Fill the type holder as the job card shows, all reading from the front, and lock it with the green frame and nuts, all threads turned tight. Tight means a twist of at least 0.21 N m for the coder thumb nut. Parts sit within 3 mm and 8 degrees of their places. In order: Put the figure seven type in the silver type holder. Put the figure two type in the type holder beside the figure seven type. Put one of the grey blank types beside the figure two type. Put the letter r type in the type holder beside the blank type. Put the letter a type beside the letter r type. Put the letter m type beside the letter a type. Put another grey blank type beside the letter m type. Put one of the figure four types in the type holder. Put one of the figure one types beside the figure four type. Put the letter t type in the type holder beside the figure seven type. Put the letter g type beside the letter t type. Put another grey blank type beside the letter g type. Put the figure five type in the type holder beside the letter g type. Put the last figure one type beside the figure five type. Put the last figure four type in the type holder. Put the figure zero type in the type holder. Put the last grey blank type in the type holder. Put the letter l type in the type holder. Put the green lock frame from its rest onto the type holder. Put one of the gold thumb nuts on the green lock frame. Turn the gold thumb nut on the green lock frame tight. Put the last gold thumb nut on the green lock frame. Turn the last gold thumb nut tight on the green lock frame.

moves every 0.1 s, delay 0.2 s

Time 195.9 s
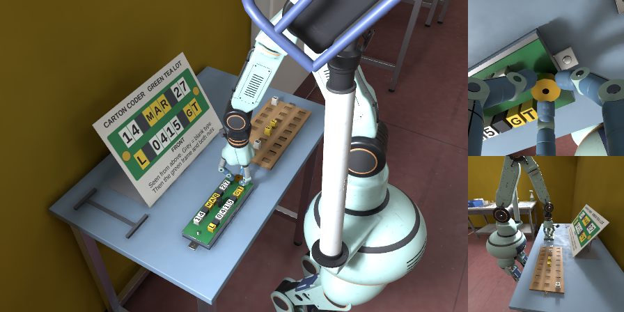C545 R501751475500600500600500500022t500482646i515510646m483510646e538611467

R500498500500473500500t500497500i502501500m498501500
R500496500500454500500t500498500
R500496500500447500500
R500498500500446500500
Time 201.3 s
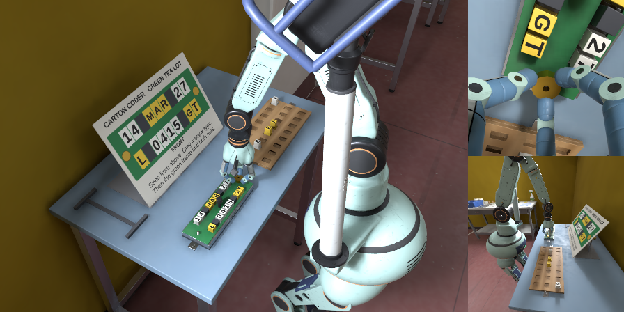C545 R501751474500600500429500570021t500482646i517508646m484509646e539611467

R500500501501554500500
R500499501500554501500
R500499501500554501500
R500500501500555500500
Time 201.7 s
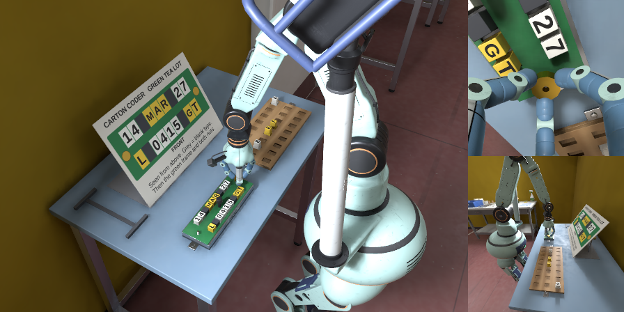C545 R501751475500600500504500600021t500482646i516509646m483509646e539611467

R500500501500555500500i484495492m516491491
R501499500501555500500
R501499500501555500500
R500500500500550500500
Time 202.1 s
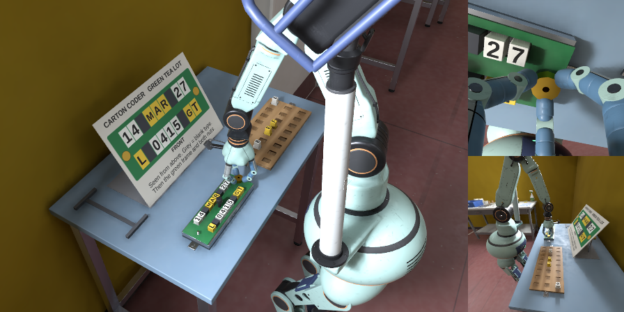C545 R501751475500600500576500565021t500482646i515509646m482509646e539611467

R500500500500531500500
R500499500500512500500
hold
hold
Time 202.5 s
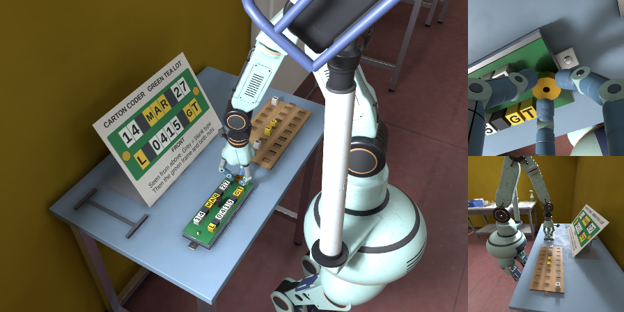C545 R501751475500600500600500502021t500483646i515510646m483509646e539611467

hold
hold
R501499499
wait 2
R501499499500497500500t500506498i492497497m509495496
R501498499500490500500t500499500i499500500m501500500
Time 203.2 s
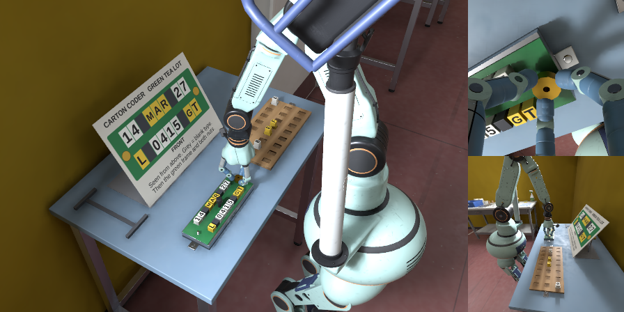C545 R501751475500600500600500500021t500483646i516510646m483509646e539610467

R501497500500472499500t500498500i502501500m498501500
R501496500500455499500t500497500i503502500m497502500
R500496499500447500500t500498499
R500497500500445500500i502501500
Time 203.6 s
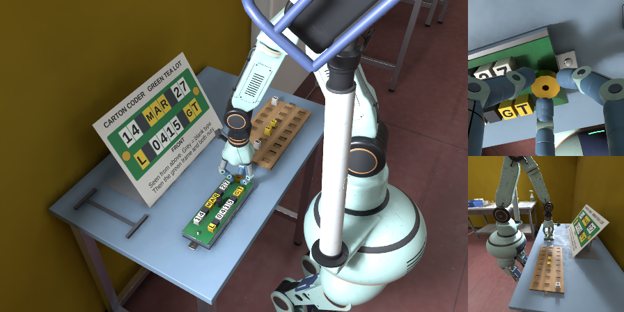C545 R501750475500600500595500530025t500479647i517511647m481510647e539610466

R500498500500444500500t500498500m500501500
R500500500499445500500i501500500
R500500500499445499500
R500500500500444499500i501500500
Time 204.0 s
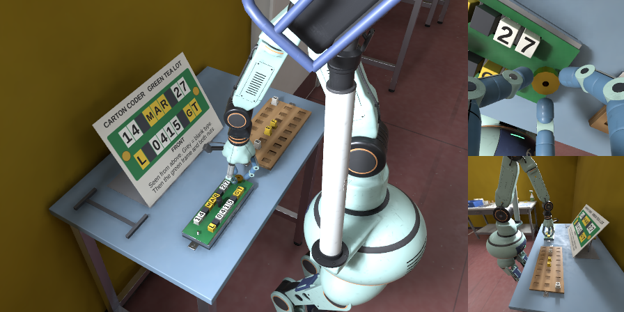C545 R501749475500600501542500591030t500478646i519512646m479511647e541610466

R500500500500444500500
R500500500500445500500
R500500500500445500500
R500500500500444500500
